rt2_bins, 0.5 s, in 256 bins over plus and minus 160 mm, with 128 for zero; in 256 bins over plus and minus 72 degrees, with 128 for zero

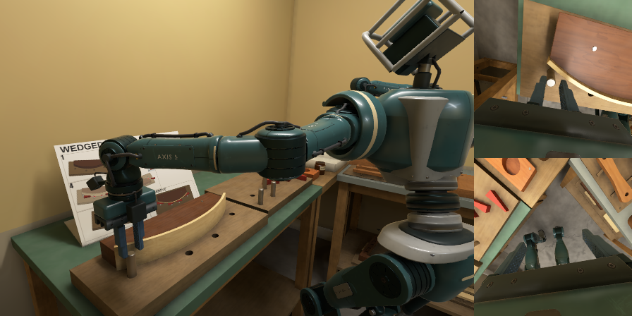R 391 -143 251, 0 0 -100, 0 -100 0, 110. L 42 759 105, 0 0 -100, 55 -83 0, 26. Base. Camera -487 716 437, 91 -33 -26, -34 -94 2

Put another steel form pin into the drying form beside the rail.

0 128 128 128 128 128 128 0 187 51 144 128 128 128 171 128 128 128
